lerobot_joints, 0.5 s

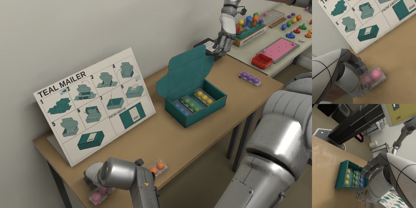R joints 67 47 -59 80 123 -85 -120, 645 -145 210, 18 38 -91, -90 43 0, 45, tips 14 20 134, 25 81 136, 7 82 135, -12 81 131. L joints -22 61 -10 117 22 -47 49, 427 535 36, 0 1 -100, -97 -23 0, 31, tips 15 -27 134, 25 -75 136, 7 -75 135, -12 -74 132. Torso joints 804. Base. Camera -121 698 916, 61 -41 -68, -56 -83 0
{"right_j1.pos": 67.3, "right_j2.pos": 47.2, "right_j3.pos": -59.4, "right_j4.pos": 80.2, "right_j5.pos": 122.8, "right_j6.pos": -85.4, "right_j7.pos": -120.0, "right_grip.pos": 43, "right_thumb_x.pos": 13.6, "right_thumb_y.pos": 20.5, "right_thumb_z.pos": 134.2, "right_index_x.pos": 24.8, "right_index_y.pos": 80.7, "right_index_z.pos": 135.8, "right_middle_x.pos": 6.8, "right_middle_y.pos": 81.7, "right_middle_z.pos": 135.3, "right_ring_x.pos": -11.8, "right_ring_y.pos": 81.3, "right_ring_z.pos": 131.2, "left_j1.pos": -22.4, "left_j2.pos": 61.2, "left_j3.pos": -9.6, "left_j4.pos": 116.8, "left_j5.pos": 22.3, "left_j6.pos": -47.3, "left_j7.pos": 49.5, "left_grip.pos": 30, "left_thumb_x.pos": 14.7, "left_thumb_y.pos": -27.3, "left_thumb_z.pos": 134.1, "left_index_x.pos": 25.2, "left_index_y.pos": -74.5, "left_index_z.pos": 135.7, "left_middle_x.pos": 6.8, "left_middle_y.pos": -74.9, "left_middle_z.pos": 135.0, "left_ring_x.pos": -11.5, "left_ring_y.pos": -74.1, "left_ring_z.pos": 131.9, "t1.pos": 803.9, "forward.pos": 0.0, "left.pos": 0.0, "turn_left.pos": 0.0}

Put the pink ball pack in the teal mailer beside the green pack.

{"right_j1.pos": 67.3, "right_j2.pos": 47.2, "right_j3.pos": -59.4, "right_j4.pos": 80.2, "right_j5.pos": 122.8, "right_j6.pos": -85.4, "right_j7.pos": -120.0, "right_grip.pos": 43, "right_thumb_x.pos": 14.0, "right_thumb_y.pos": 21.1, "right_thumb_z.pos": 134.3, "right_index_x.pos": 24.7, "right_index_y.pos": 80.2, "right_index_z.pos": 135.8, "right_middle_x.pos": 6.8, "right_middle_y.pos": 81.7, "right_middle_z.pos": 135.2, "right_ring_x.pos": -11.8, "right_ring_y.pos": 80.9, "right_ring_z.pos": 131.2, "left_j1.pos": -26.3, "left_j2.pos": 68.8, "left_j3.pos": -2.2, "left_j4.pos": 125.1, "left_j5.pos": 29.2, "left_j6.pos": -51.9, "left_j7.pos": 52.0, "left_grip.pos": 16, "left_thumb_x.pos": 15.4, "left_thumb_y.pos": -39.2, "left_thumb_z.pos": 131.2, "left_index_x.pos": 24.7, "left_index_y.pos": -67.4, "left_index_z.pos": 134.3, "left_middle_x.pos": 6.9, "left_middle_y.pos": -72.1, "left_middle_z.pos": 134.4, "left_ring_x.pos": -11.5, "left_ring_y.pos": -71.1, "left_ring_z.pos": 131.0, "t1.pos": 803.9, "forward.pos": 0.0, "left.pos": 0.0, "turn_left.pos": 0.0}
